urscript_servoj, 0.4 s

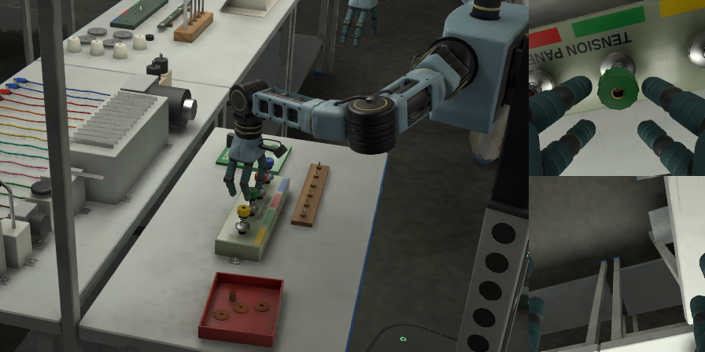R joints 112 55 -94 111 -73 98 147, 426 -204 285, 0 0 -100, 0 100 0, 112, tips 19 -66 131, 19 66 131, -19 66 131, -19 -66 131. L joints 34 84 -42 104 -96 83 110, 411 442 104, 0 0 -100, -4 100 0, 34, tips 19 25 131, 19 -25 131, -19 -24 131, -19 24 131. Torso joints 751. Base. Camera -331 1830 981, 40 -79 -47, -88 -48 6
servoj([1.9536, 0.9549, -1.6459, 1.9459, -1.2774, 1.7097, 2.5743]) # right
rq_move(0) # right
set_thumb([0.019, -0.066, 0.131]) # right
set_index([0.019, 0.066, 0.131]) # right
set_middle([-0.019, 0.066, 0.131]) # right
set_ring([-0.019, -0.066, 0.131]) # right
servoj([0.5968, 1.4723, -0.7384, 1.8124, -1.6816, 1.4552, 1.9187]) # left
rq_move(178) # left
set_thumb([0.019, 0.025, 0.131]) # left
set_index([0.019, -0.025, 0.131]) # left
set_middle([-0.019, -0.024, 0.131]) # left
set_ring([-0.019, 0.024, 0.131]) # left
set_torso([0.751])
set_base([0.000, 0.000, 0.0000])

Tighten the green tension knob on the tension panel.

servoj([0.5568, 1.5342, -0.7305, 1.8077, -1.6400, 1.4072, 2.8773]) # left
rq_move(209) # left
set_thumb([0.019, 0.018, 0.131]) # left
set_index([0.019, -0.017, 0.131]) # left
set_middle([-0.019, -0.018, 0.131]) # left
set_ring([-0.019, 0.018, 0.131]) # left
set_base([0.000, 0.000, -0.0004])
